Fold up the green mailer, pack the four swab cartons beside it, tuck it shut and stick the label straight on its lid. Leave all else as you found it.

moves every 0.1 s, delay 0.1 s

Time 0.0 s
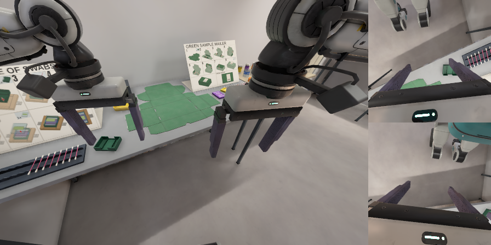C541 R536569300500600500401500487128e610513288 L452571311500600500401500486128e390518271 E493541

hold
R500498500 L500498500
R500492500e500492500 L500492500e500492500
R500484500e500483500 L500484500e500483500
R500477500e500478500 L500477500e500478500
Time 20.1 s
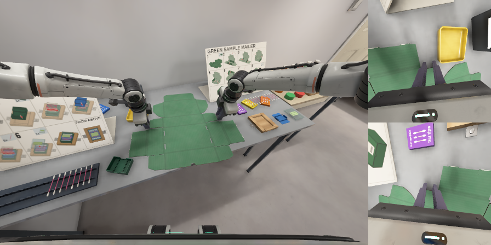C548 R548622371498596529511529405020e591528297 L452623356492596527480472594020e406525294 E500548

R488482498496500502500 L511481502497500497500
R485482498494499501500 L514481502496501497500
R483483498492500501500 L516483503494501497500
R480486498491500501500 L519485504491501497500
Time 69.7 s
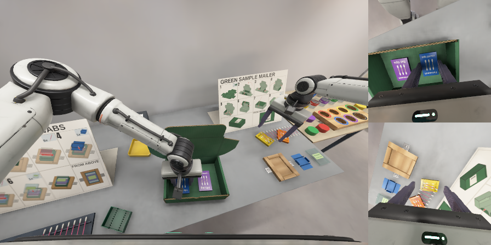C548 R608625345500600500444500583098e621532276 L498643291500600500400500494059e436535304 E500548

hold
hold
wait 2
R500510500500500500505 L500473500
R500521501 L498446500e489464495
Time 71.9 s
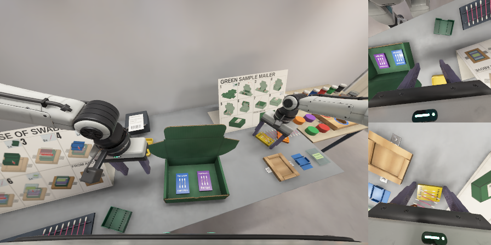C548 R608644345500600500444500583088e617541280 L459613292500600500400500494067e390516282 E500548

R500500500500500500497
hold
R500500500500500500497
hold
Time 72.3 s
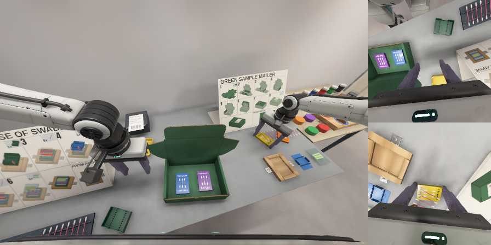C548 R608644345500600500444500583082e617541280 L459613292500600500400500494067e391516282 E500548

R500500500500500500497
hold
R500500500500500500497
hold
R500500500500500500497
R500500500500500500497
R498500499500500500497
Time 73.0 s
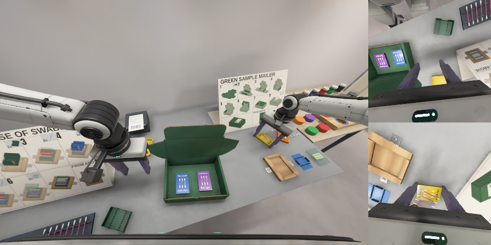C548 R608644345500600500444500583079e617541280 L459613292500600500400500494067e391516282 E500548

R495499497500500500497
R491499494500500500497
R484499489500500500497e504493496
R473498482500500500497e506493493
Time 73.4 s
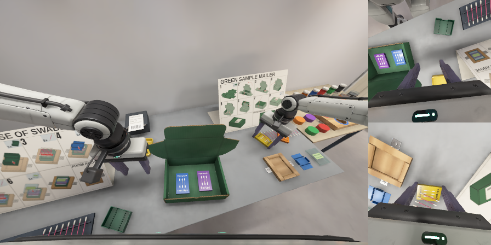C548 R603644343500600500444500583078e618539279 L459613292500600500400500494067e390516282 E500548

R462496474500500500497e509496490
R457488470
R460473473
R466459477500499501500
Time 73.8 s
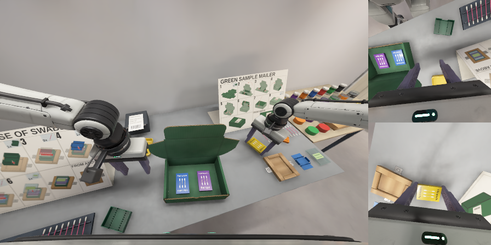C548 R587637331500600501444500583078e622535274 L459613292500600500400500494067e390516282 E500548

R471452480499498501500
R473454477499493500500e504481492
R472461470499483500500e504482491
R470471461499476500500
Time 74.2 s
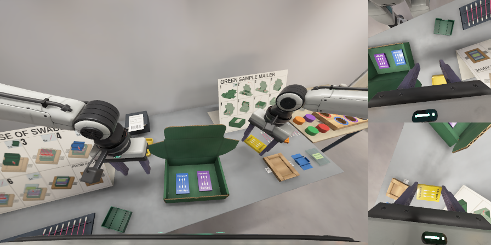C548 R574619320500600501433499575078e625528270 L459613292500600500400500494067e391516282 E500548

R470482454499474500500
R470489450499473500500
R470492449498473500500
R466492453498473500500e493490510
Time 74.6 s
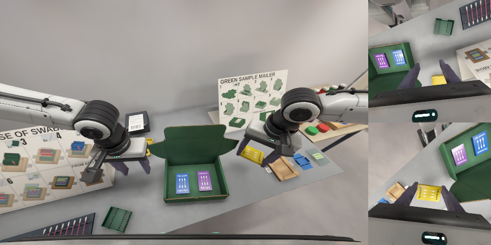C548 R559612297500600501408500538078e626526268 L459613292500600500400500494067e390516282 E500548

R458494461499473501500
R450497472499474500500
R444500486499474500500
R440501495499478501500e442492548
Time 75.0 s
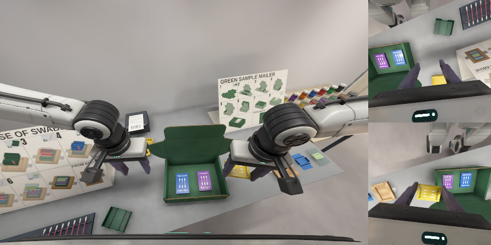C548 R540611287501600501400501505078e612521283 L459613292500600500400500494067e391516282 E500548

R439501499499488501500e439496542
R442507499499496501500e440502534
R448519499e445512527
R461533500e455521519
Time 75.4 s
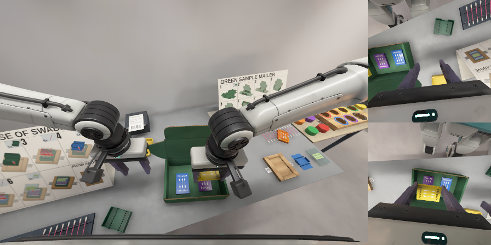C548 R514616286501600500400501493078e585522299 L459613292500600500400500494067e391516282 E500548

R480548501e471530512
R494552501
R499543501
R500530501
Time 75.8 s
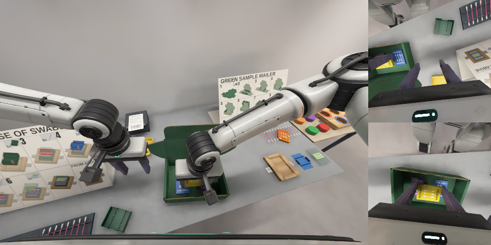C548 R511634286500600499400500494078e576534303 L459612292500600500400500494067e390516282 E500548

R500518501
R500509500500500500515
hold
hold
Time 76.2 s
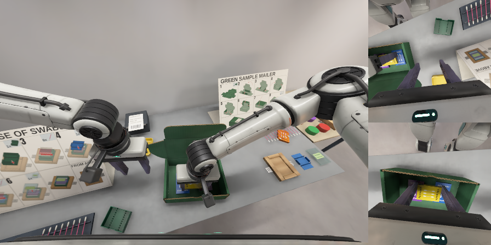C548 R511639286500600499400500494078e576538303 L459612292500600500400500494067e390516282 E500548

hold
hold
hold
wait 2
R500473500
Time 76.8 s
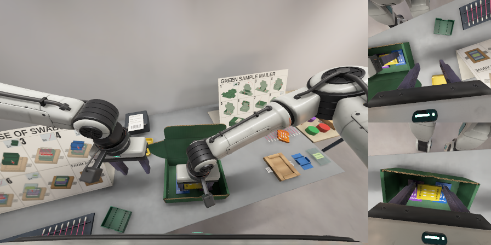C548 R511639286500600499400500494093e576537303 L459612292500600500400500494067e390516282 E500548

R502446501e514463496
R515441502500499500500e528458490
R532452504500498500500e542467482
R549470507500498500500e556481473
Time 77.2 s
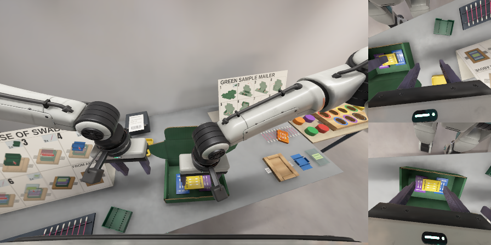C548 R518618287500600500400500492093e588524299 L459614292500600500400500494067e391517282 E500548

R559486510500498500460e563493465
R563498516499498499460e562502460
R562504521499497499460e556507457
R560508525500497499500e546510458
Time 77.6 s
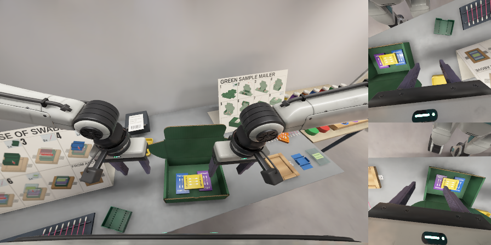C548 R543614294499600499401499489090e614523281 L459613292500600500400500494067e390516282 E500548

R559510529501498499460e536510461
R559511530500498499460e528510465
R559511530500497499460e522510469
R560511530500497499460e516510475
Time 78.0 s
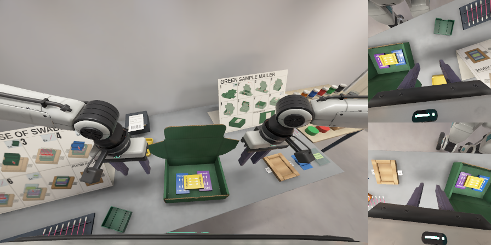C548 R572619308498600500401498484008e628528266 L459613292500600500400500494067e390516282 E500548

R560511530500498499500e511507481
R559511529501498499500
R558511530501497499500
R559511530
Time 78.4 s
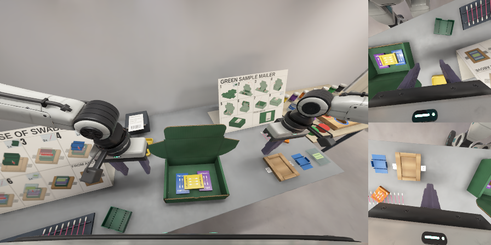C548 R597624321499600499402498480000e631531259 L459613292500600500400500494067e390516282 E500548

R559511530500498499500
R558511530501497499500
R558511530501497499500e492504516
R559510530501498499500e488504523
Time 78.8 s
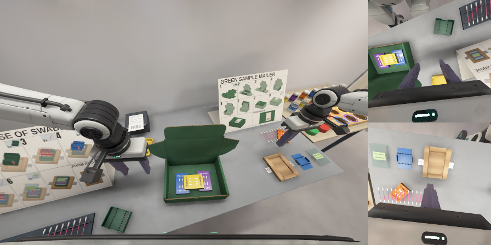C548 R622629334498600499403498477000e629534264 L459613292500600500400500494067e390516282 E500548

R557510530501498499500e485511526
R546509524501498498500
R533507517501498498500
R517503510501499499500
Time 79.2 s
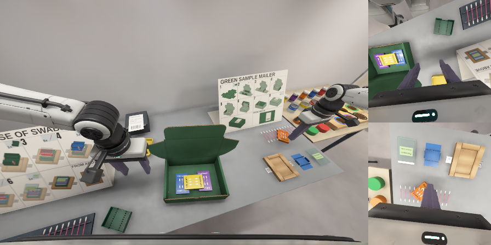C548 R639632343499600500403499474000e623539274 L459613292500600500400500494067e390516282 E500548

hold
R501500501
hold
R501502500
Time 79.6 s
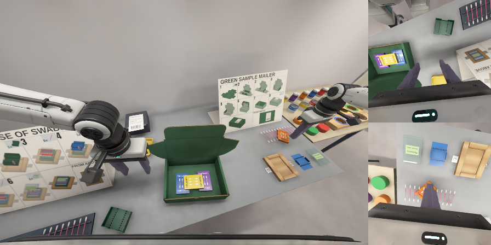C548 R640632344499600500403499474000e622540275 L459613292500600500400500494067e391516282 E500548

R502511500500500499500
R502520500
R502521500
R501518500
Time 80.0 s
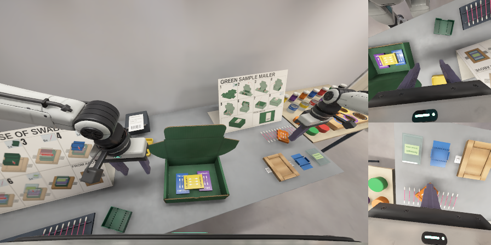C548 R641639343500600500403500474000e620544276 L459613292500600500400500494067e391516282 E500548

R500512500
R500507500
R500504501
R500504500
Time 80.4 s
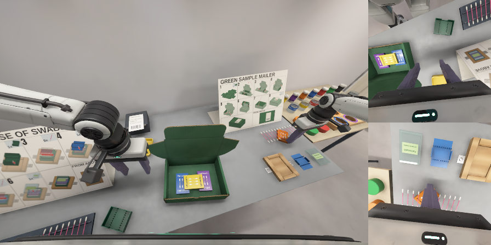C548 R641642344500600500403500474000e620546278 L459613292500600500400500494067e391516282 E500548

R500504498
R499504496
R496504493
R492504490
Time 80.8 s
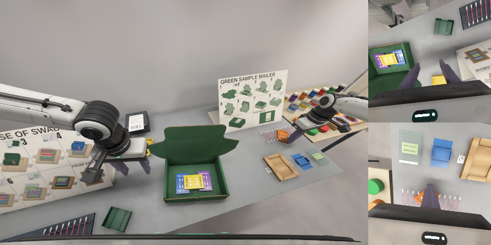C548 R641642343500600501403501474000e621545276 L459613292500600500400500494067e391516282 E500548

R485504489e508490490
R479504489
R473504490
R469504491499500500500
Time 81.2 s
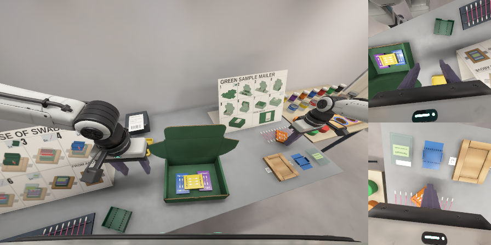C548 R633642339501600501403501474000e625541272 L459613292500600500400500494067e391516282 E500548

R466504490
R466503491
R466499491
R467499491
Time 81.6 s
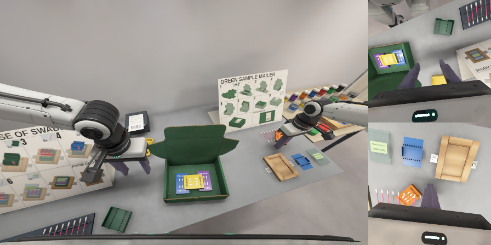C548 R616642334501600500403501474000e626539269 L459613292500600500400500494067e391516282 E500548

R467500491
R468500491
R470500493
R474500494
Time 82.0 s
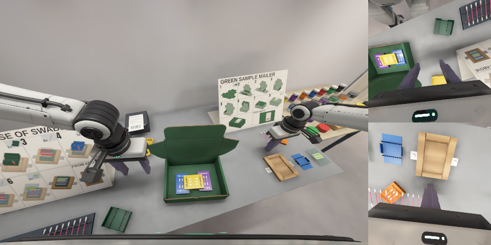C548 R604643331501600500403501474000e626538269 L459613292500600500400500494067e391516282 E500548

R480500495
R486499496
R492494498
R497487500500502500540
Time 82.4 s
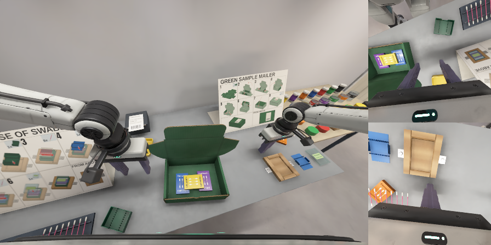C548 R598642329501600500403501474000e626538270 L459613292500600500400500494067e391516282 E500548

R500481501500511500540
R500479503500521501540
R499480508500526501540
R498483512500527500540
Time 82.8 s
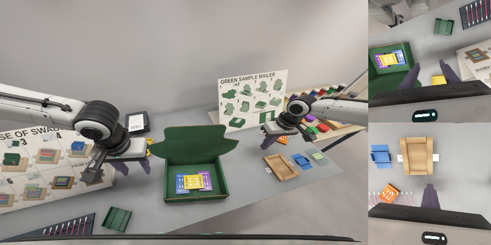C548 R597632332500600500400500506028e627535268 L459613292500600500400500494067e390516282 E500548

R497485517500527500540
R498488519500526500533e490493514
R498492516500521500500
R498494512500515500500
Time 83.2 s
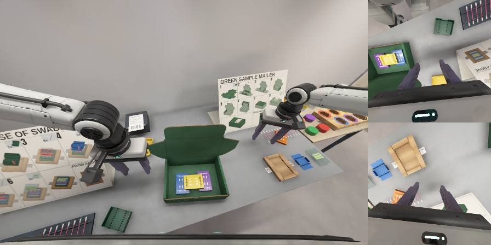C548 R597628338501600500407500538071e623533273 L459613292500600500400500494067e391516282 E500548

R499497506500508500500
hold
hold
R525502501500488500460
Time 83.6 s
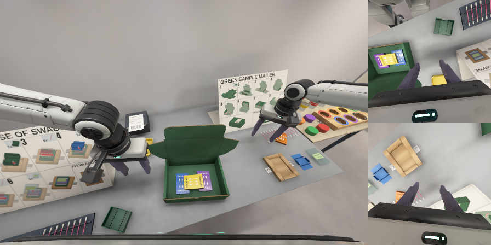C548 R596627340501600500410500544071e622533274 L459613292500600500400500494067e391516282 E500548

R549503501500477500460
R558503501500473500460
R557503501500473500500
R555509503500473500460e500507499
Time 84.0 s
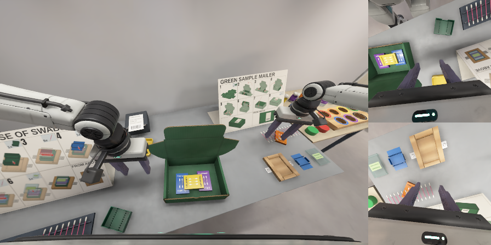C548 R622628340499600500400499504032e626536270 L459613292500600500400500494067e391516282 E500548

R550516504500473499460
R536520505500478499469 L500500500
R521522505501484499500
R509521504501491499500
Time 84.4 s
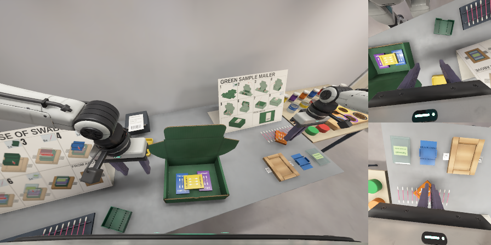C548 R635636342499600500403499476000e623542273 L459613292500600500400500494067e390516282 E500548

R502517502
R500512501
R500509500
R500506500
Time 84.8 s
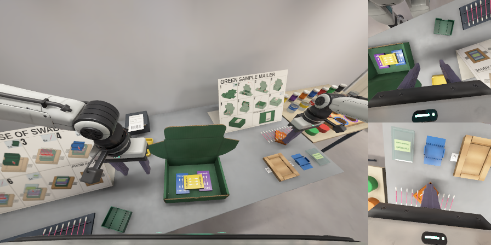C548 R636642343500600500404500474000e622545275 L459613292500600500400500494067e391516282 E500548

R500505499
R501505497
R501505495
R502505491
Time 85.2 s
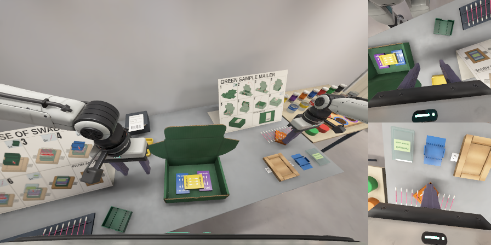C548 R636641342500600501404500474000e623545274 L459613292500600500400500494067e391516282 E500548

R503506487
R505506486
R505506485
R505506484
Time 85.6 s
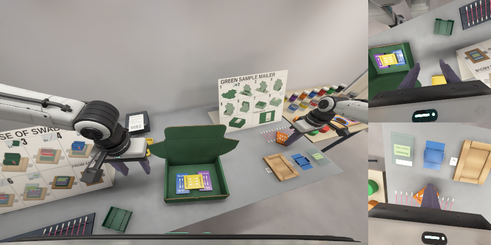C548 R637641339500600502404501474000e626544270 L459613292500600500400500494067e391516282 E500548

R504506484
R505506484
R504506485
R504506487e504498494
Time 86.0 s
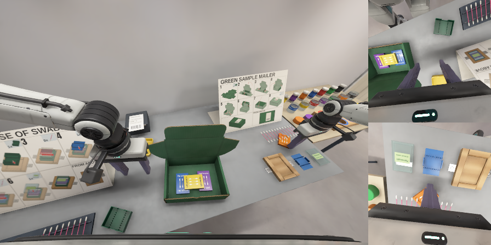C548 R638642334500600502404501474000e629543266 L459613292500600500400500494067e391516282 E500548

R503505489e503498496
Re501499498
hold
hold
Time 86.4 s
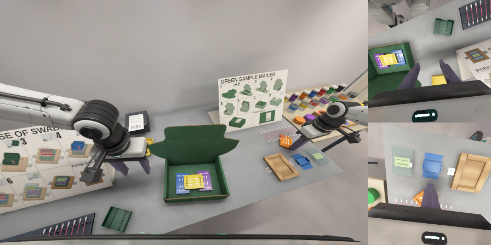C548 R639641332500600502404500474000e629542264 L459613292500600500400500494067e391516282 E500548

hold
R501501498
R501496502
R499494513
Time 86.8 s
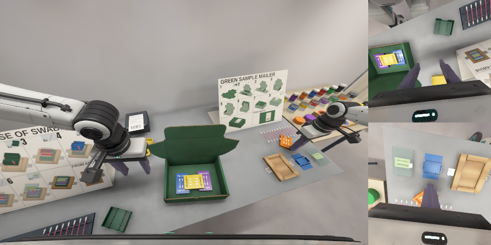C548 R639641332500600500404500474000e629541265 L459613292500600500400500494067e390516282 E500548

R497494521
R496499520
R496504516
R498507509
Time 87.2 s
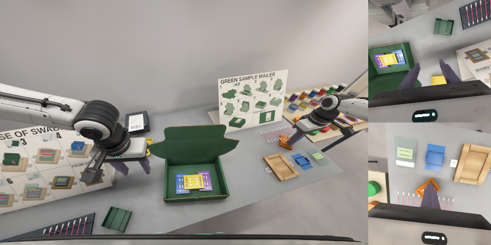C548 R637641341500600500404500474000e624544272 L459613292500600500400500494067e390516282 E500548

R499507504
R500505501
R500505500
R501505498
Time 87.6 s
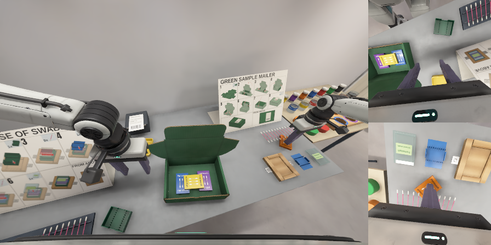C548 R638642341500600500404500474000e623545274 L459613292500600500400500494067e391516282 E500548

R502505495
R503505491
R504506487
R504506486
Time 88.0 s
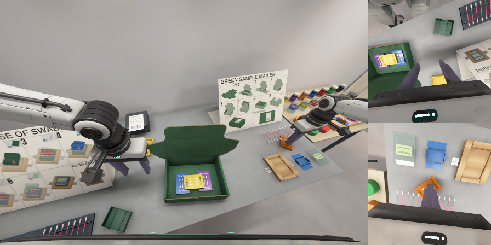C548 R638641339500600501404500474000e625544271 L459613292500600500400500494067e391516282 E500548

R504506486
R504505489
R504505491
R503500495
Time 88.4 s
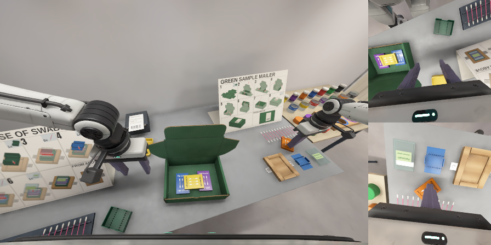C548 R639641336500600501404500474000e627543268 L459613292500600500400500494067e391516282 E500548

R501495497499502500540
R498491500500512500540e501491500
R496489500500523500540e501490500
R495490499500528500540
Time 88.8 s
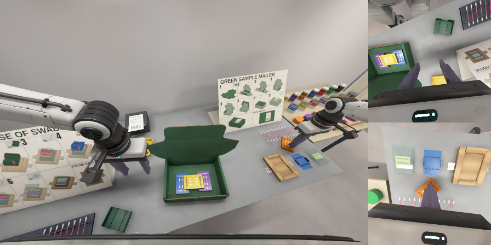C548 R638639335500600500400500491004e627541267 L459614292500600500400500494067e391516282 E500548

R495491498500529500540
R496491498500529500540
R496491499500527500500
R496493499500522501500
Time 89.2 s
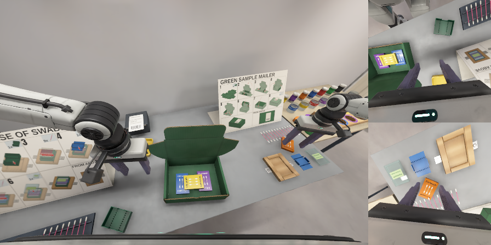C548 R636634335500600500407500537065e629539265 L459613292500600500400500494067e391516282 E500548

R497495499500516501500
R498497499500509500500
hold
hold
